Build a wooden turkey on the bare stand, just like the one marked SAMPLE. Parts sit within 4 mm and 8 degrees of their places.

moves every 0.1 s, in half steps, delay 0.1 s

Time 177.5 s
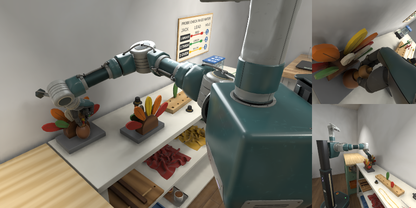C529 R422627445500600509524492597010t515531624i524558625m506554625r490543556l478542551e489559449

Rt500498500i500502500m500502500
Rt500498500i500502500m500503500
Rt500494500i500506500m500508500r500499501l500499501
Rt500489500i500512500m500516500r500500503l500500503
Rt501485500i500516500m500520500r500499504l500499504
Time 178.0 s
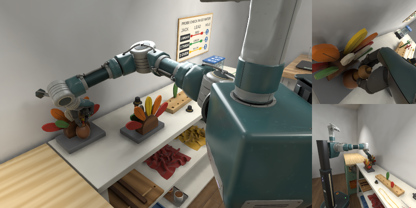C529 R422627445500600509524492597018t514527624i524562625m506558625r490543556l478542551e489559449

Rt501489500i500513500m500516500l501497504
Rt500495500r500497504l501498505
Rr500498504
Rt500501500
Rr500500502l500500502
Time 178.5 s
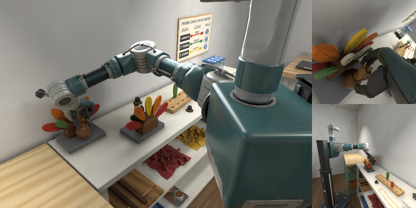C529 R422627445500600509524492597051t515513624i524579625m506579625r490540563l479539558e489559449

Rr500500502
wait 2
Rr500500501
R503492499
R503478499
R503462497
R503448497
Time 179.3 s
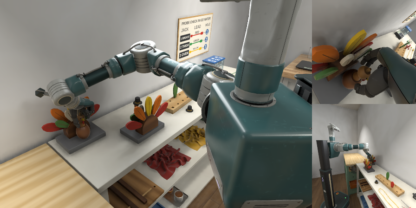C529 R422625445500600509524492597050t515514624i524579625m506579625r490540566l478539560e490559449

R508442501
R527456517500502500500
R552480537
R575504558498504499500
R591516570498506499500e590510549
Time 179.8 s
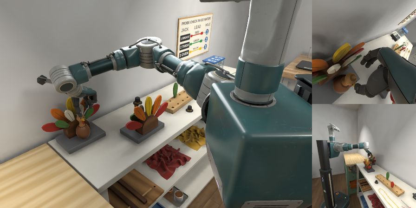C529 R429615450500600508524492597050t515514624i524579625m506579625r490540566l479539560e500557456

R599512578498508499500
R601502579498508499500
R602496579498508499500
R602494579498508499500
R602492581498508499500
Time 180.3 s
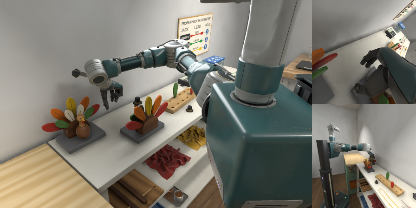C529 R452617469501600506530494595050t515514624i524579625m506579625r490540566l479539560e523561465

R600492580500508500500
R601496579500510500500
R605500574498510499500
R611508566498508499500
R615514556500508500500e607536476
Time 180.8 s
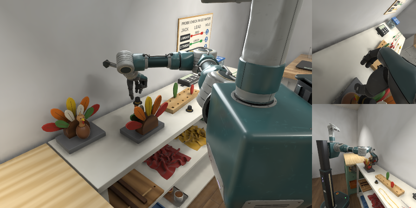C529 R481616491501600504538496592050t515514624i524579625m506580625r490540566l479539560e557571466

R617522547500508500500e602536469
R617526542497508501500e598530463
R619528543498508499500e593522459
R618528545498508499500
R617532542500508500500
